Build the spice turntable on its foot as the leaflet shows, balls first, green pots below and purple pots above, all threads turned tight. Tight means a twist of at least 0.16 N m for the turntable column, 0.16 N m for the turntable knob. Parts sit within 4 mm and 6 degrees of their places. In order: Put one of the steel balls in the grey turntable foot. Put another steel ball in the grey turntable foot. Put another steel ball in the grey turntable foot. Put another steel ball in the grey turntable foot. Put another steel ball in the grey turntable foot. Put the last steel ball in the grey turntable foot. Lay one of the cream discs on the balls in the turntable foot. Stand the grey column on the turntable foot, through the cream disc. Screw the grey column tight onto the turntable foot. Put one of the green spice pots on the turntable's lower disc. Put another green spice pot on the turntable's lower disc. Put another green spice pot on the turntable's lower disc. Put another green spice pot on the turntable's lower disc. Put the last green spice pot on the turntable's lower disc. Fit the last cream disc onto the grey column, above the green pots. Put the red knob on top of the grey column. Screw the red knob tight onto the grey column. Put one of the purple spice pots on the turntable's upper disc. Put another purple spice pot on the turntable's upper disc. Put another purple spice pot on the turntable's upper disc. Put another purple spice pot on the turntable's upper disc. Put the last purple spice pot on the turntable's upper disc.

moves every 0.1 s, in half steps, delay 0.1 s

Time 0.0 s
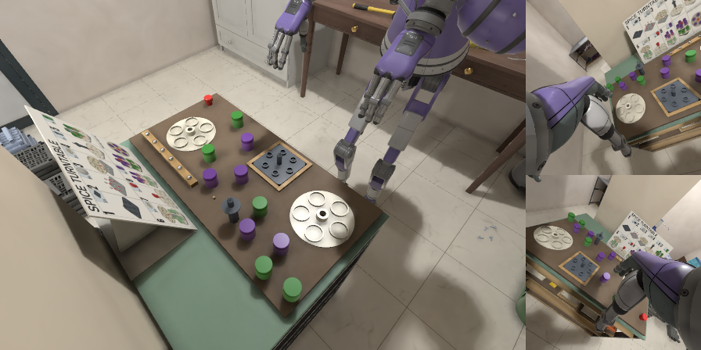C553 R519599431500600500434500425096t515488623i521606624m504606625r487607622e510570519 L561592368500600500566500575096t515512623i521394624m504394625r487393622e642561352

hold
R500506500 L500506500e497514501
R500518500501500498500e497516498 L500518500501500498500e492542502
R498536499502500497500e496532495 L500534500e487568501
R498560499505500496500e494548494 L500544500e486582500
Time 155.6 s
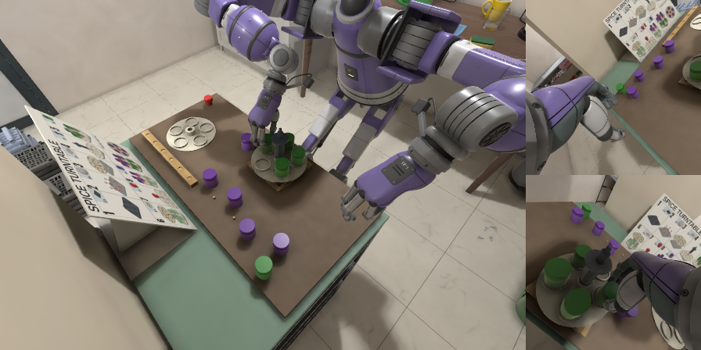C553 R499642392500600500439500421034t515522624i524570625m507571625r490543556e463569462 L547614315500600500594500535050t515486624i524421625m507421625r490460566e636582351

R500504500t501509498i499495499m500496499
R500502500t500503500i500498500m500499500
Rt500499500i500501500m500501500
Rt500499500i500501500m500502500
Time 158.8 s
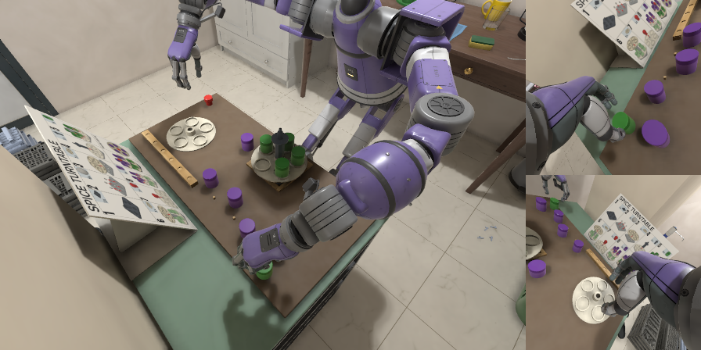C553 R443614430500600500456500410050t515514625i523579626m507579626r490540566e464578525 L497642300500600500599500513051t515486624i524420625m507420625r490460566e581589344

R478500515
R492500506501500501500
hold
hold
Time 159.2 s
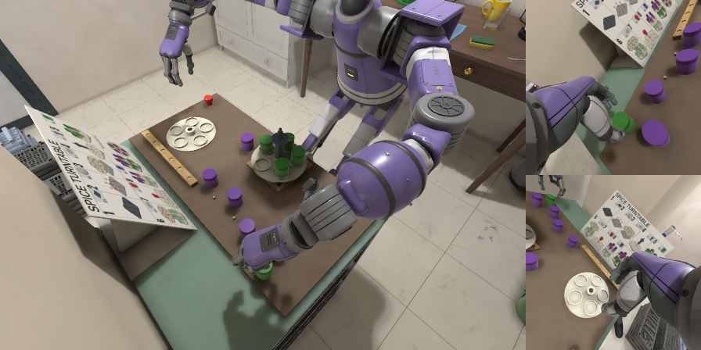C553 R437614434500600500457500410050t515514625i523579626m507579626r490540566e465579527 L497642300500600500599500513051t515486624i524420625m507420625r490460566e581589344

R500500500 L501514499
L501526499
L499530499
L499526499t500497500i500503500m500503500
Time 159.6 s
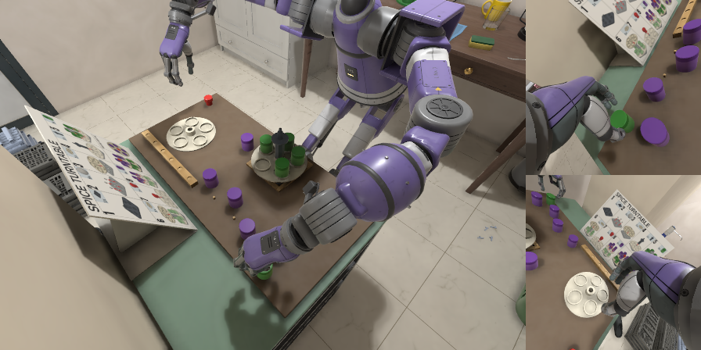C553 R437614434499600500457500410050t515514625i523579626m507579626r490540566e465579527 L497645300500600500599500513051t515486624i524420625m507420625r490460566e581591344

L500520500t500495500i500505500m500505500
L500514500t500495500
Lt500496500i500505500m500505500
Lt500496500i500505500m500505500
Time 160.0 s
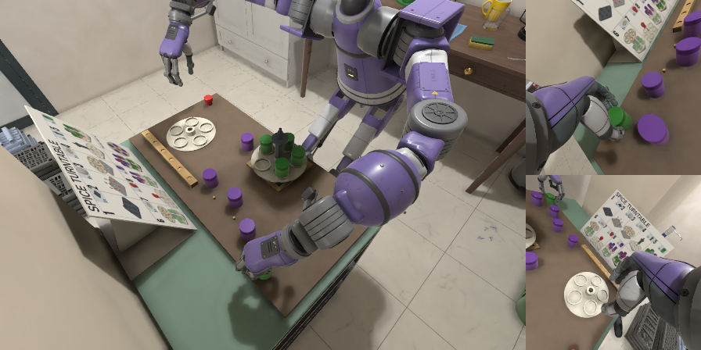C553 R437614434499600500457500410050t515514625i523579626m507579626r490540566e465579527 L497649300500600500599500513043t515482624i524424625m507424625r490460566e580593344

Li500505500m500505500
Lt500496500i500505500m500505500
L500500500t500501500i500505500m499500500
Lt500497500i499501500m500501500
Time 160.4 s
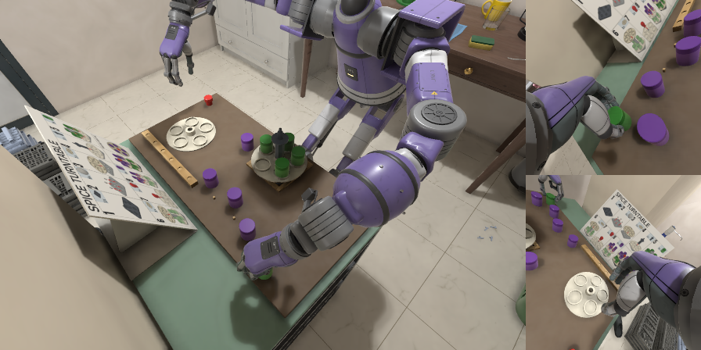C553 R437614434499600500457500410050t515514625i523579626m507579626r490540566e465579527 L497650300500600500599500513036t515480624i524429625m507429625r490460566e580593344

L500496500501502499500t501492499i499502500m500503499r500500498
L500478503501504499500t501488498i499502499m500504499r500500497
L499456507500508500500t501491498
R500500500 L501434523500518500500t500491499i500505499m500506499r500500497e508464497
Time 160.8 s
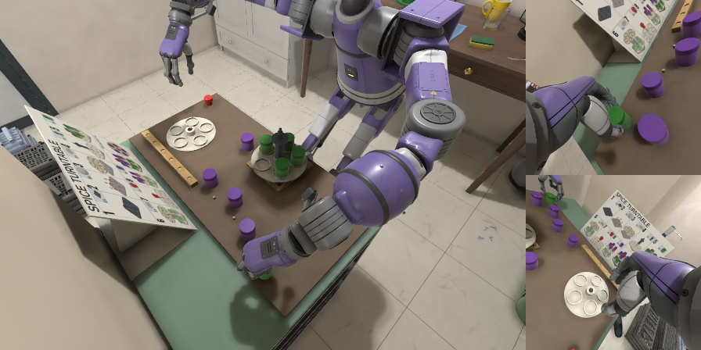C553 R437614434499600500457500410050t515514625i523579626m507579626r490540566e465579527 L497648300500600501599500512034t515479624i524429626m506429625r490460564e579592345

L502422542500530500500i500506499r500500497
L500436568499536499500t500490498m500506498
L500458585500538500500t501488498r500500497
L499480592501540499500t501487497i499506499m499506498
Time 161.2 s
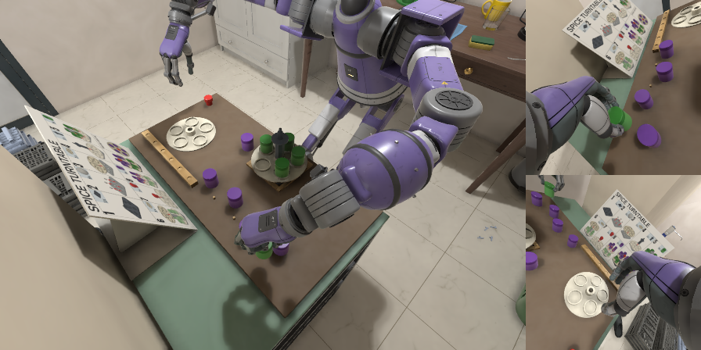C553 R437614434499600500457500410050t515514625i523579626m507579626r490540566e465579527 L497634309500600500600500493034t515479625i524430625m507430626r490460560e583585344

L499494592501540499500r500499497
L498500593501540499500m500506498e511500500
L500502591501538499500e506496500
L499500592501540501500r500499499
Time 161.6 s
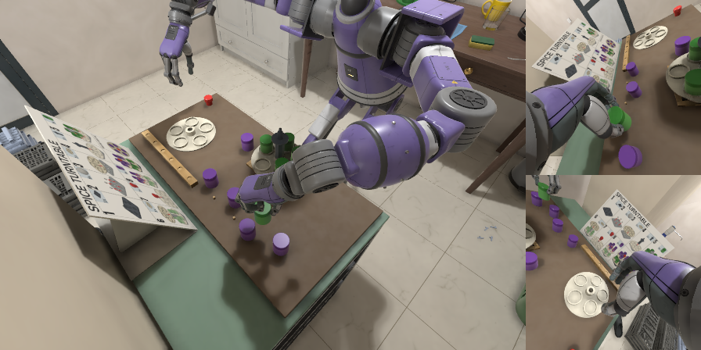C553 R437614434499600500457500410050t515514625i523579626m507579626r490540566e465579527 L497631328501600499594499465033t515478624i524430626m506430625r490459557e587585343

L499502592501540501500
L499502592501538499500
L498500596501540499500r500499499
L498500599501538499500e477498504
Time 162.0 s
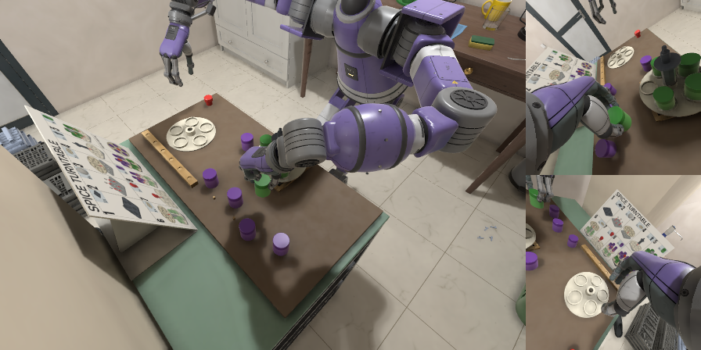C553 R437614434499600500457500410050t515514625i523579626m507579626r490540566e465579527 L497631348500600499580499440033t515478624i524430626m506430625r490458556e586585343

L501504599501538499500e476496505
L499510592501534501500
L497518577501526501500
L501528555501518499500
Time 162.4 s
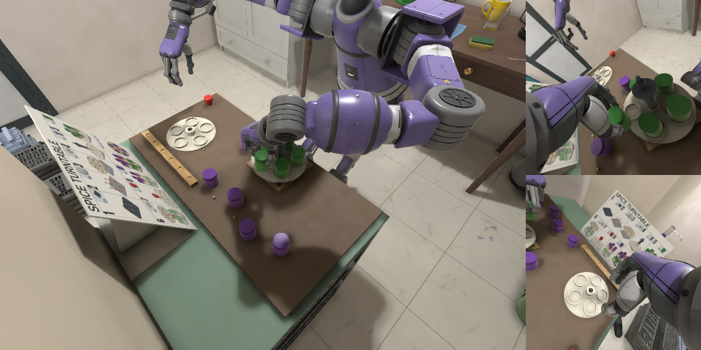C553 R437614434499600500457500410050t515514625i523579626m507579626r490540566e465579527 L496632368500600499561499421033t515478624i524430626m506430625r490457556e582585344

L501528531
L501520514500504500500
hold
L499500499501500501500
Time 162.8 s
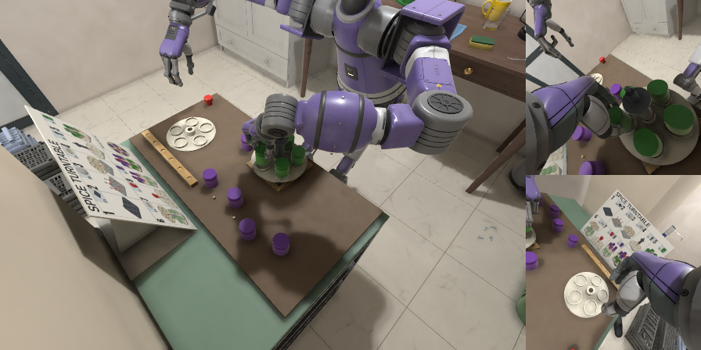C553 R437614434499600500457500410050t515514625i523579626m507579626r490540566e465579527 L496637376501600499554499416033t515478624i524430626m506430625r490457556e579588345

hold
L500502500
L500508500
L500516500
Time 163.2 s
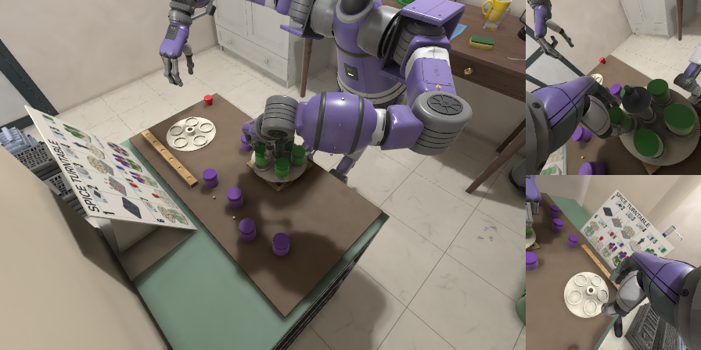C553 R437614434499600500457500410050t515514625i523579626m507579626r490540566e465579527 L496638376500600500554500416033t515478624i524430626m506430625r490457556e579588345

L500520500
L500518500
L500512500
L500508500
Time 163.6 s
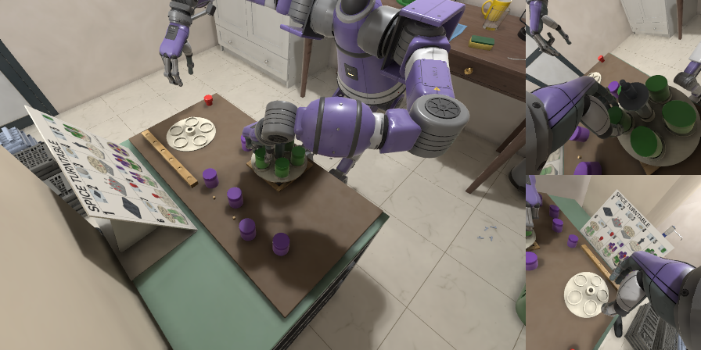C553 R437614434499600500457500410050t515514625i523579626m507579626r490540566e465579527 L496641376500600500554500416033t515478624i524430626m506430625r490457556e579590345

L500506500
Lt501491499i499505499m500505499
Lt500497500i500502500m500502500
Lt500501500i500499500m500499500
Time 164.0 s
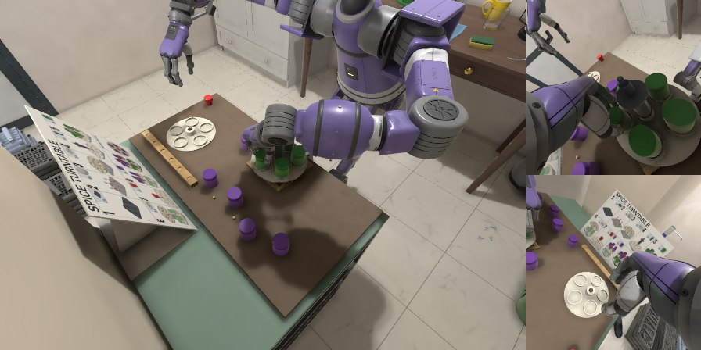C553 R437614434499600500457500410050t515514625i523579626m507579626r490540566e465579527 L496643376500600500554500416033t515479624i524430626m506430625r490457556e579591345

Lt500501500i500498500m500498500
Lt500501500i500498500m500498500
Lt500502500i500497500m500497500
Lt500505500i500494500m500494500r500501502
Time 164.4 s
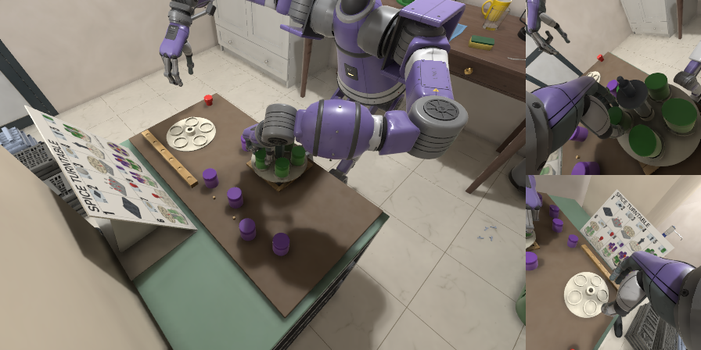C553 R437614434499600500457500410050t515514625i523579626m507579626r490540566e465579527 L496642376500600500554500416037t515481625i524428626m507428626r490457556e579591345

Lt500503500r500501505
Lr500501506
Lr500501505
R498510496t500501500i500499500m500499500 Lr500501505
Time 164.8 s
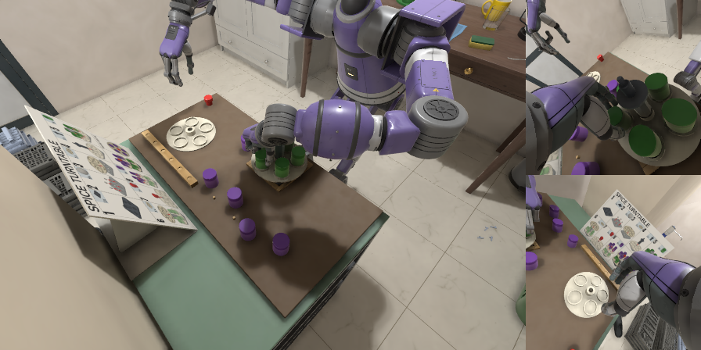C553 R437614434499600500457500410050t515514625i523579626m507579626r490540566e465579527 L496642376500600500554500416047t515484625i524423626m507422626r490458560e579591345

R498530487t500505499i500497499m500497499 L500500500500502500500r500501504
R495552479500502500500t500503500i500498500m500497500 L500488500e497488500
R492570471500504500500i500499500m500499500 L500464500r500500502e504478498
R492582465500506500500t500505500i500497500m500497500r500500499e485508472 L503434497500492500500e511466497
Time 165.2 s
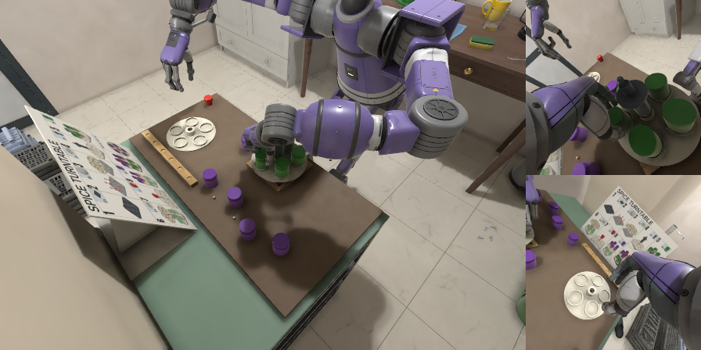C553 R437619431500600500456500410044t515518624i523577625m507577625r490540566e464580526 L496642376500600500553500415047t515484625i524422626m507422626r490460565e579590345

R493588463499506499500t500501500i500499500m500499500r500500501e485508467 L508412491500476500500e527456495
R493580466497506500500t500505499i500497499m500497499r500500499 L516404480501464501500t500502500i500498500m500498500e541448494
R495572470t500499500i500499500m500499500r500500501 L531410463501458499500e562450495
R495562473499504501500 L546424445500452500500
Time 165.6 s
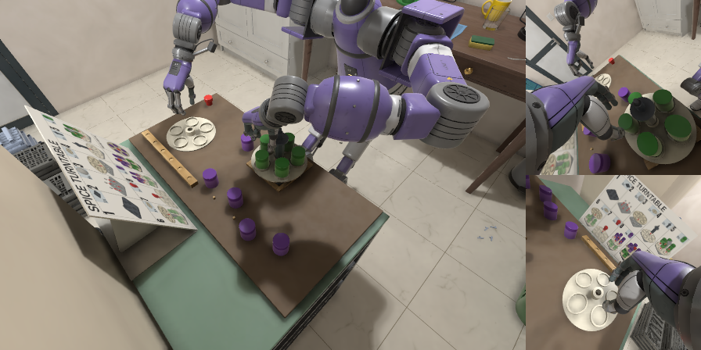C553 R435637424500600500453500412040t515520624i523575625m507575625r490540566e461582519 L498625374500600500565500424047t515484625i524422626m507422626r490459566e584582344

R495548479 L560456427500450500500
R497530486 L568478415500448500500
Rt500499500 L572492414501446499500e596502505
L573498412500446500500e594504511
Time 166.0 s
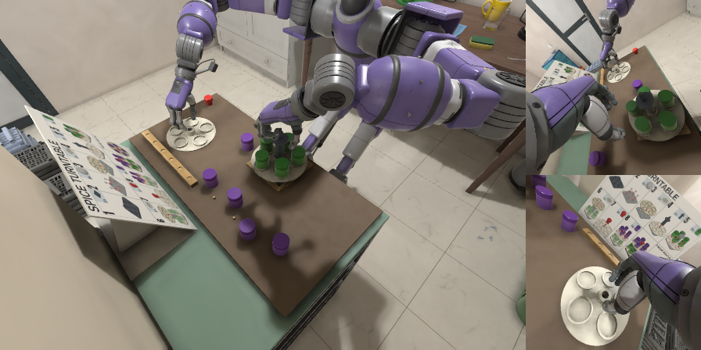C553 R434647420500600500451500413040t515520624i523575625m507575625r490540566e459584514 L509614360500600500588500452050t515486625i524421626m507420626r490459566e602577343

R500500500 L572500414500446500500e587506515
L572502411500446500500e578508518
R500500500 L569500414500448500500
L570500413499450499500
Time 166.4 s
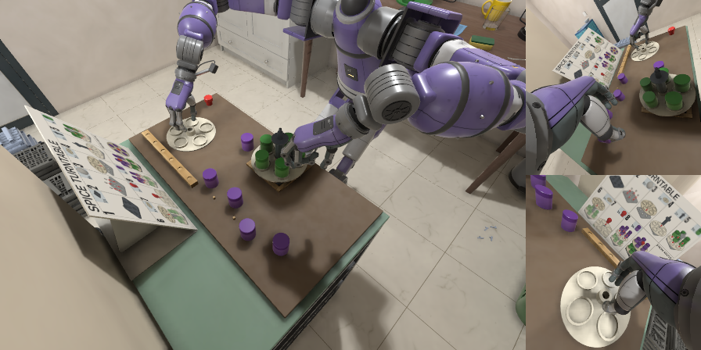C553 R434648419500600499451499413041t515519624i523575625m507575625r490540566e458585514 L525614342499600501600501490050t515486625i524421626m507420626r490459566e621578346

L569500417499454499500
L564500423499460499500
L557500433500468500500
L545500446500478500500
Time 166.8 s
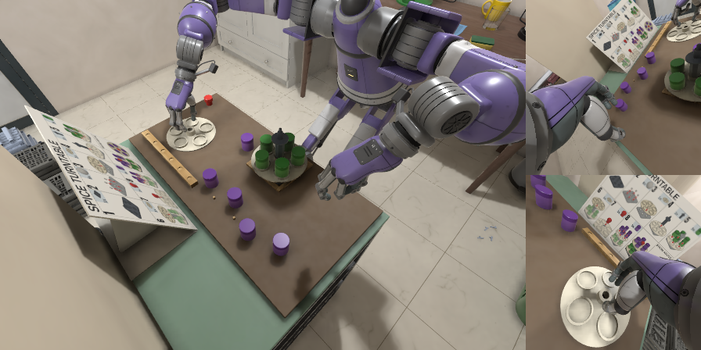C553 R434648419500600499451499413041t515519624i523575625m507575625r490540566e459585514 L539614324499600500597501524050t515486625i524421626m507420626r490459566e632581350

L531500461499488499500
L519500474
hold
L501500499500500500500
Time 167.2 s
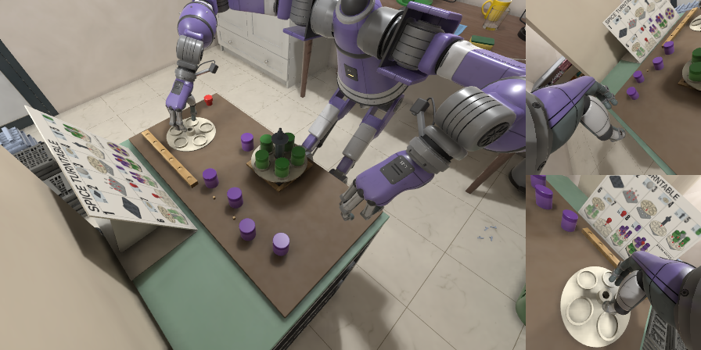C553 R434648419500600499451499413041t515519624i523575625m507575625r490540566e459585514 L547614315499600500594501535050t515486625i524421626m507420626r490459566e636583351

hold
hold
R500512500501500499500
R500524500
R500530500
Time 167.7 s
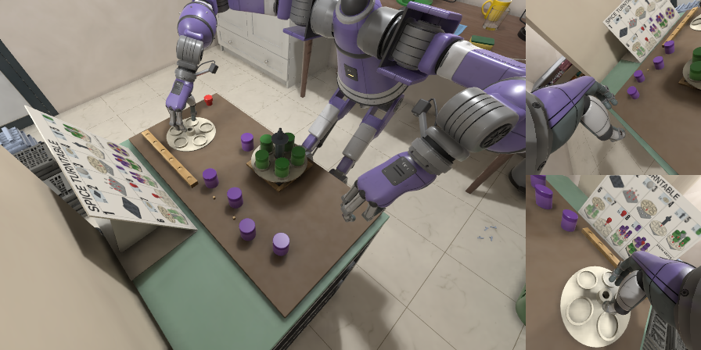C553 R434648419500600500451500413041t515519624i523575625m507575625r490540566e458585513 L547614315499600500594501535050t515486625i524421626m507420626r490459566e636583351

R500526500
R500518500
R500512500t500503500i500498500m500497500
R500506500500502500500t500505500i500495500m500495500
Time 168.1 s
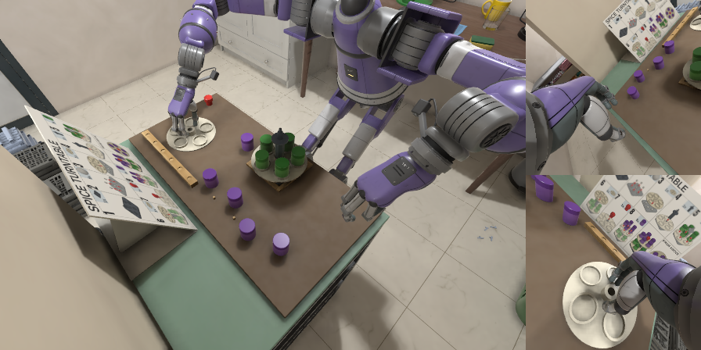C553 R434654419500600500451500413041t515519624i523575625m507574625r490540566e458587512 L547614315499600500594501535050t515486625i524421626m507420626r490459566e636583351

hold
Rt500504500i500495500m500495500
Rt500504500i500495500m500495500
Rt500504500i500495500m500495500
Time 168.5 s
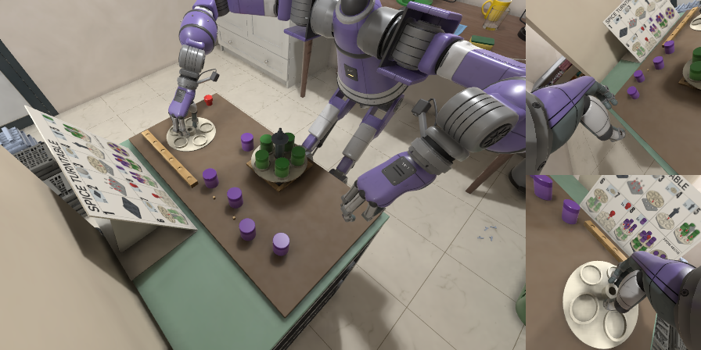C553 R434655419500600500450500413031t515524624i523570625m507569625r490540566e458587512 L547614315499600500594501535050t515486625i524421626m507420626r490459566e636583351

Rt500504500i500495500m499500500
Rt500502499i500499499m500498499
Rt501509498i500496499m500495498r500500498
Rt501512497i499495498m500493498r500500497
Rt501510498m500495499
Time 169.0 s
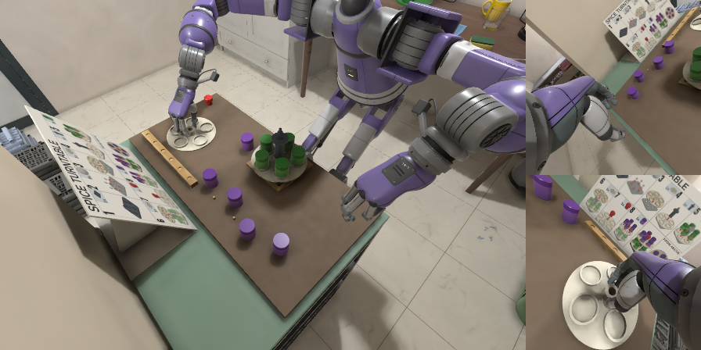C553 R434655419500600500450500413025t515526624i524566625m507566625r490540565e458587512 L547614315499600500594501535050t515486625i524421626m507420626r490459566e636583351

R500496500t501511497m499495498r500500497
R500480500i499495499r500500497
R501456499500498500500t501513497i499494499m500494498
R503430497500494500500r500500497e503472508
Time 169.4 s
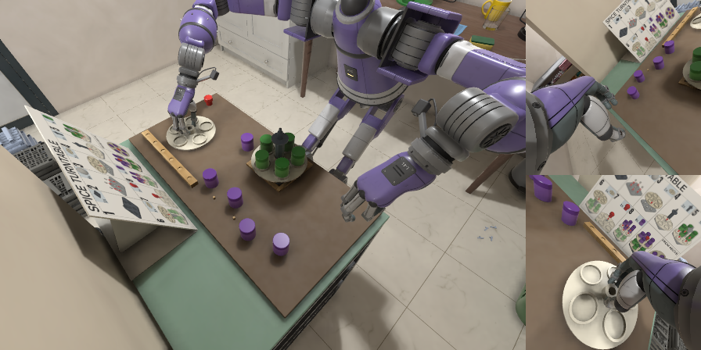C553 R434652420501600500450500413024t516527624i523567625m506566625r490540561e458587513 L547614315499600500594501535050t515486625i524421626m507420626r490459566e636583351

R504410496500488500500i499492498e503468508
R508400494500486500500t500514496m500492497r500501497e506466505
R515398492500484500500t501516495i499491497e504466501
R525396488500482500500r500501498
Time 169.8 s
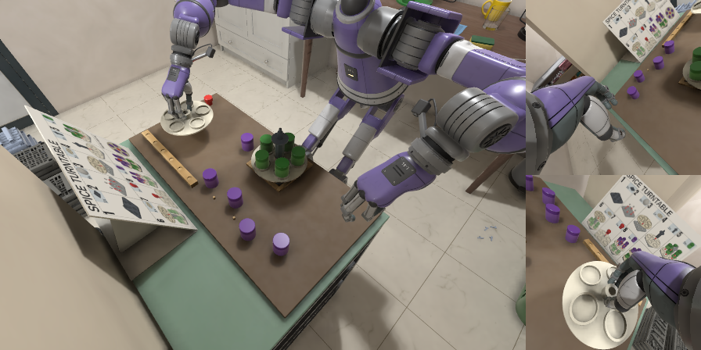C553 R435633419500600500458500409024t515527624i523566625m507566625r490541558e459581514 L547614315499600500594500535050t515486625i524421626m507420626r490459566e636583351

R536402482500482500500r500501498
R554422471501482499500
R569440464500482500500
R585464456500482500500i499492498r500501500e497472465
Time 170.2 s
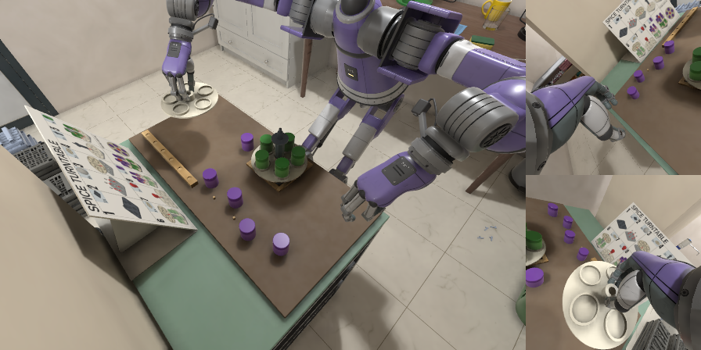C553 R445615414500600500470500404024t515527624i523566625m507566625r490542556e459574512 L547614315499600500594501535050t515486625i524421626m507420626r490459566e636583351

R593488453500482500500e497472459
R597498451500480500500
R596500453500480500500
R593502453501482499500
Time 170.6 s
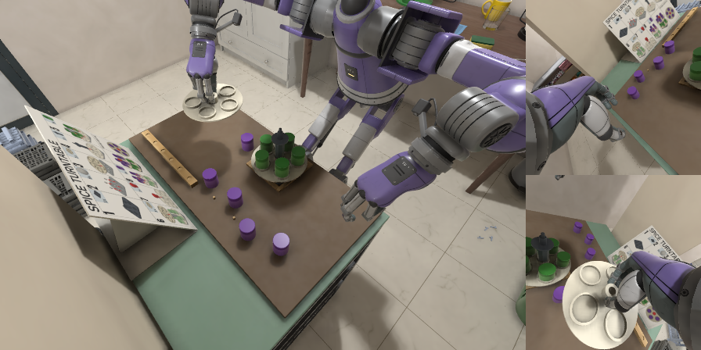C553 R464612404499600500484500401023t515527624i524566625m507566625r490543556e459569503 L547614315499600500594501535050t515486625i524421626m507420626r490459566e636582351

R597500451500482500500
R593500453499482499500e506476435
R596500453499482499500
R592498454500484500500
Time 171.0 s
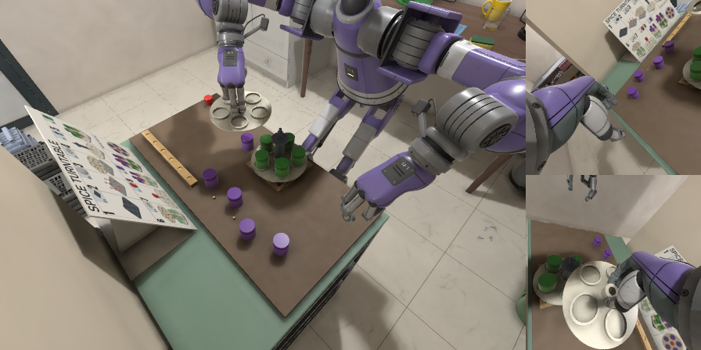C553 R485612394500600500497500400023t515527624i524566625m507566625r490543556e459565490 L547614315500600500594500535050t515486625i524421626m507420626r490459566e636582351

R589500454500486500500
R582504459499488499500
R567506466499490499500e516490444
R550512476e515490457
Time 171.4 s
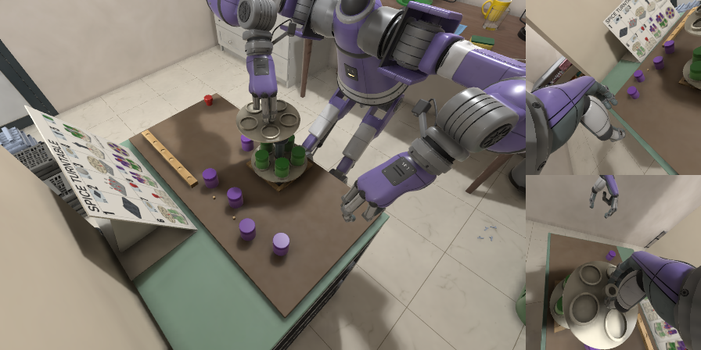C553 R503613385500600500507500400023t515527624i524566625m507566625r490543556e461562475 L547614315499600500594501535050t515486625i524421626m507420626r490459566e636583351

R536514482
R519512491
hold
hold
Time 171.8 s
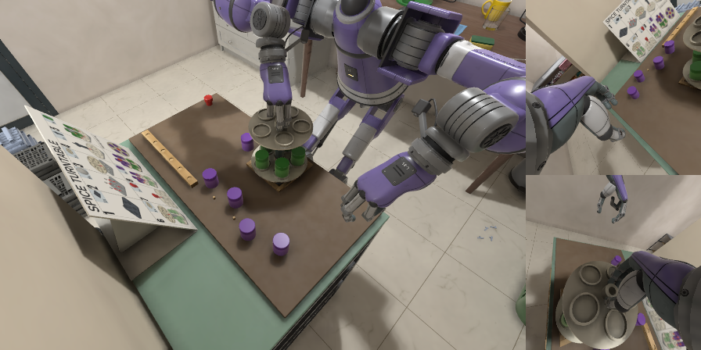C553 R509615381500600500509500400023t515527624i524566625m507566625r490543556e464561468 L547614315499600500594501535050t515486625i524421626m507420626r490459566e636583351

hold
R499506501497500500500
R499514501497502500500
R499520501
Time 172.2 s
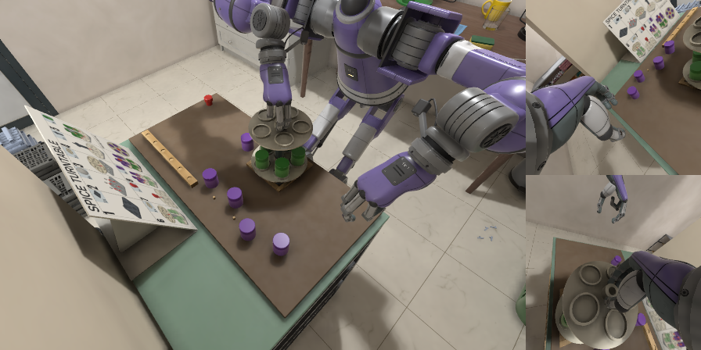C553 R509616382500600499509499400023t515527624i524566625m507566625r490543556e464561468 L547614315499600500594501535050t515486625i524421626m507420626r490459566e636583351

R500520500
R500518500
R500518500
R500518500
